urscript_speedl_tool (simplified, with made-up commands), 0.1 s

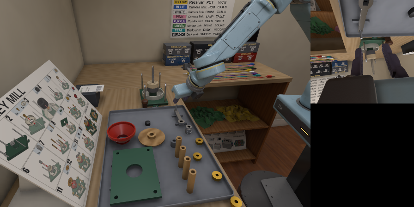R 119 337 621, -25 85 46, -88 0 -48, 37. Camera 451, 0 50 86, 100 0 0

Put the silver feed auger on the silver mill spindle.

speedl(in_tool([0.247, 0.018, -0.027, -0.12, 0.00, -0.18]), a=5)
rq_move(123)
